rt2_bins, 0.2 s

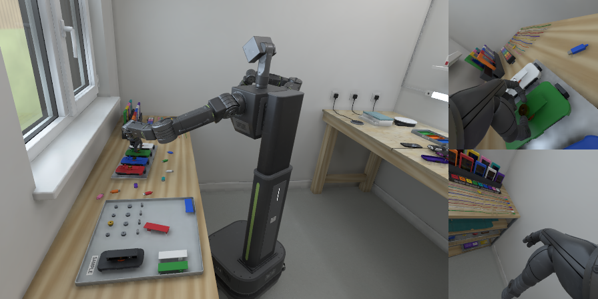R 481 -266 1083, 0 -1 -100, 100 0 0, 81, tips 13 -11 103, 20 90 104, 5 89 105, -8 34 55, -18 33 50. L 518 464 844, 1 0 -100, -84 55 0, 11, tips 8 -23 90, 22 -56 92, 6 -38 60, -8 -34 55, -18 -33 49. Base. Camera -818 1040 1525, 66 -62 -42, -66 -75 8

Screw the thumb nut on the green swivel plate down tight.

0 128 128 128 128 128 128 2 128 128 128 128 128 128 128 128 128 128 128 128 128 128 128 128 128 128 128 128 128 213 131 128 128 125 128 128 128 128 128 128 128 128 128 128 128 128 128 128
